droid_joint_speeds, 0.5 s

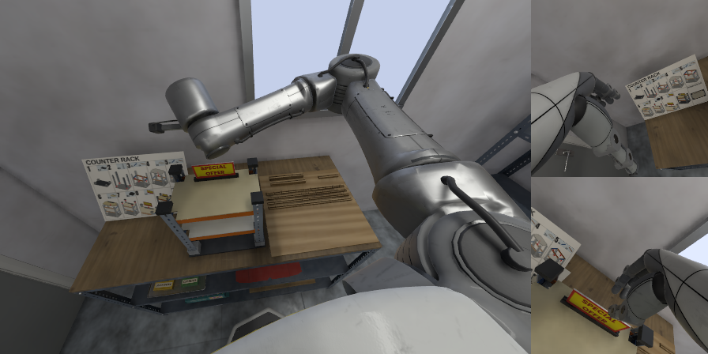R joints 88 44 -79 125 55 -96 110, 605 -36 1245, 4 0 -100, 98 -20 4, 19, tips 16 33 135, 25 68 136, 6 68 135, -12 68 132. L joints 44 96 -8 121 90 -86 42, 537 442 1433, 0 0 -100, -100 0 0, 104, tips 9 10 133, 25 -112 135, 7 -113 135, -11 -113 131. Torso joints 901. Base. Head -23 47. Camera 130 -29 1599, 63 -27 -73, -39 -92 0

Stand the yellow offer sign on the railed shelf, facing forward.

[0.18, 0.04, 0.21, -0.06, 0.29, -0.12, -0.09, 0.49, -0.006, -0.029, 0.000, 0.000, 0.031, 0.000, 0.000, 0.031, 0.000, 0.000, 0.030, 0.000, 0.01, -0.01, -0.01, 0.00, 0.00, -0.01, 0.00, 0.00, 0.000, 0.000, 0.000, 0.000, 0.000, 0.000, 0.000, 0.000, 0.000, 0.000, 0.000, 0.000, -0.001, 0.000, 0.000, 0.000, 0.00, 0.00]
